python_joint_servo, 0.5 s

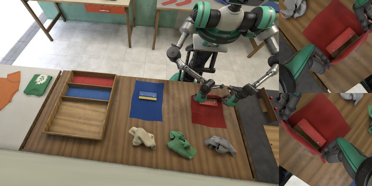R joints 55 29 -61 84 60 -89 38, 460 -91 65, -59 -1 -81, 80 17 -58, 0, tips 15 41 125, 24 51 126, 5 50 125, -13 47 121, -27 49 110. L joints 70 34 -82 84 74 -78 41, 467 101 67, -58 0 -81, -80 16 57, 0, tips 16 -32 123, 21 -45 124, 6 -43 123, -13 -47 122, -28 -49 109. Torso joints 312. Base. Camera 976 -518 962, -47 -5 -88, -12 99 1
right.servo_j([0.961, 0.507, -1.067, 1.474, 1.045, -1.557, 0.661])
right.gripper.move(0.000)
right.move_thumb(0.015, 0.041, 0.125)
right.move_index(0.024, 0.051, 0.126)
right.move_middle(0.005, 0.050, 0.125)
right.move_ring(-0.013, 0.047, 0.121)
right.move_little(-0.027, 0.049, 0.110)
left.servo_j([1.225, 0.598, -1.433, 1.465, 1.299, -1.355, 0.723])
left.gripper.move(0.000)
left.move_thumb(0.016, -0.032, 0.123)
left.move_index(0.021, -0.045, 0.124)
left.move_middle(0.006, -0.043, 0.123)
left.move_ring(-0.013, -0.047, 0.122)
left.move_little(-0.028, -0.049, 0.109)
torso.move(0.312)
base.move(0.000, 0.000, 0.000)

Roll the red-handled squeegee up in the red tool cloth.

right.servo_j([1.034, 0.360, -1.081, 1.159, 1.098, -1.608, 0.519])
right.move_thumb(0.018, 0.070, 0.110)
right.move_index(0.019, 0.033, 0.118)
right.move_middle(0.005, 0.043, 0.121)
right.move_ring(-0.013, 0.048, 0.121)
left.servo_j([1.238, 0.434, -1.424, 1.142, 1.393, -1.439, 0.552])
left.move_thumb(0.018, -0.056, 0.113)
left.move_index(0.019, -0.030, 0.116)
left.move_middle(0.005, -0.039, 0.120)
left.move_little(-0.027, -0.049, 0.109)
